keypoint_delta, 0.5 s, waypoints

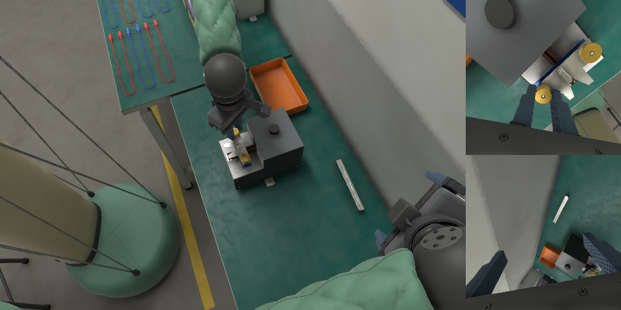R 224 507 160, 18 80 57, -58 56 -60, 110. L -63 705 440, 0 100 0, -63 0 -78, 22. Base. Camera 836, -8 88 46, 100 10 0

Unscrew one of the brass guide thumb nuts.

R500500500 L499499499526501512474501487 B500500500
